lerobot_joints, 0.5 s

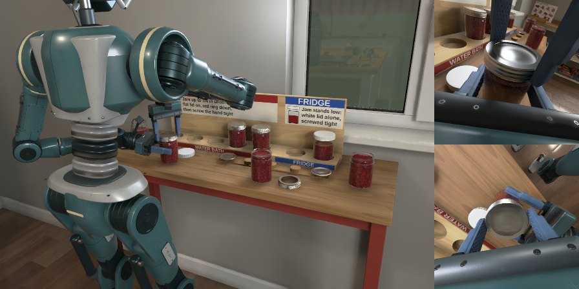R joints 64 15 -83 113 -113 99 35, 320 6 110, -1 0 -100, -86 51 1, 72. L joints -13 26 -29 112 91 -36 100, 323 -1 61, 34 -92 -18, -94 -34 0, 67. Torso joints 475. Base. Camera -659 -739 531, 82 45 -36, 47 -88 -5
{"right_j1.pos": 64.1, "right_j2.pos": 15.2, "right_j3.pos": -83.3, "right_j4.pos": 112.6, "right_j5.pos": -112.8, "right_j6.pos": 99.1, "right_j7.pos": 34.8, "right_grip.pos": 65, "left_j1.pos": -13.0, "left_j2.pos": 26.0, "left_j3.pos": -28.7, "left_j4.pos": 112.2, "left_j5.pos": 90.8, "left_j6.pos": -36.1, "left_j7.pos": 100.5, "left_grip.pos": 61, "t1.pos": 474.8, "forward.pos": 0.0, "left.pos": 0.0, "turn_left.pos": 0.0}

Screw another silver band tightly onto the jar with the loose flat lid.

{"right_j1.pos": 63.0, "right_j2.pos": 15.2, "right_j3.pos": -82.5, "right_j4.pos": 112.4, "right_j5.pos": -113.6, "right_j6.pos": 99.6, "right_j7.pos": 98.6, "right_grip.pos": 56, "left_j1.pos": -17.8, "left_j2.pos": 24.0, "left_j3.pos": -28.5, "left_j4.pos": 115.2, "left_j5.pos": 83.9, "left_j6.pos": -28.2, "left_j7.pos": 103.8, "left_grip.pos": 52, "t1.pos": 474.6, "forward.pos": 0.0, "left.pos": 0.0, "turn_left.pos": 0.0}
